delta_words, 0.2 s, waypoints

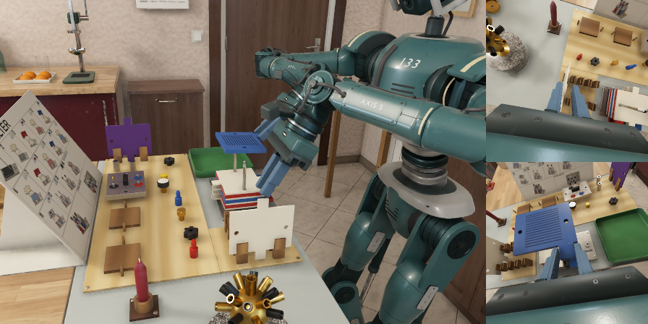R 57 354 966, -72 67 -20, -24 4 97, 29. L 51 350 661, -48 87 -12, -24 0 97, 18. Base. Camera 522, 1 41 91, 100 -2 0

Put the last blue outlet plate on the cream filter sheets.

R right 1 down 10 tipaway 0 close 29 L right 0 tipaway 0 B499500500
